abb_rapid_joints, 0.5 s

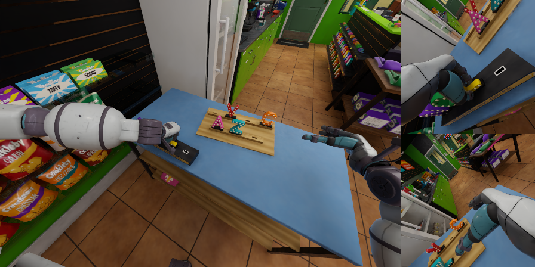R joints 18 37 14 133 33 -59 98, 647 -346 226, 65 66 -37, 64 -74 -20, 119, tips 21 -14 152, 30 130 154, 6 130 155. L joints 103 67 -106 132 23 -69 62, 590 281 66, 10 31 -95, -97 25 -2, 12, tips 21 -40 153, 33 -72 154, 8 -72 154. Torso joints 452. Base. Head 14 49. Camera 206 18 625, 63 15 -76, 24 -97 0
T_ROB_R: MoveAbsJ [17.5,36.7,14.3,132.9,33.0,-58.9,98.4], vmax, fine, tool0;
T_ROB_R: g_MoveTo 119.0;
T_ROB_R: Set_thumb [21.3,-13.6,151.9];
T_ROB_R: Set_index [29.9,129.6,153.6];
T_ROB_R: Set_middle [5.8,130.3,154.5];
T_ROB_L: MoveAbsJ [103.5,67.4,-105.5,132.1,23.4,-69.0,62.4], vmax, fine, tool0;
T_ROB_L: g_MoveTo 12.0;
T_ROB_L: Set_thumb [21.3,-39.7,152.8];
T_ROB_L: Set_index [33.2,-71.6,154.4];
T_ROB_L: Set_middle [8.5,-72.5,153.5];
Set_torso [451.7];
Set_base [0.0,0.0,0.0];
Set_head [13.7,49.2];

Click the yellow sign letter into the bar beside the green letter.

T_ROB_R: MoveAbsJ [18.1,36.7,13.8,132.5,32.8,-59.1,98.5], vmax, fine, tool0;
T_ROB_R: Set_thumb [21.2,-13.5,151.9];
T_ROB_R: Set_index [30.0,129.5,153.6];
T_ROB_L: MoveAbsJ [102.6,66.5,-107.4,130.2,21.3,-67.4,64.0], vmax, fine, tool0;
T_ROB_L: g_MoveTo 0.2;
T_ROB_L: Set_thumb [25.6,-72.8,139.7];
T_ROB_L: Set_index [30.1,-54.2,148.4];
T_ROB_L: Set_middle [7.6,-58.3,146.5];
